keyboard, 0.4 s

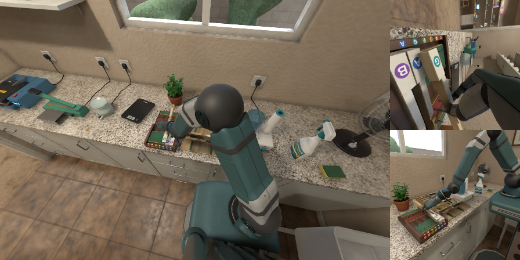R -169 654 484, 7 71 71, -99 -4 14, 1, tips 16 34 124, 16 57 126, 6 45 63. Base. Head 10 56. Camera 757, 0 83 56, 100 0 0

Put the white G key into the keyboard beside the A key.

> a2 f5 w2 k2 e1 x1
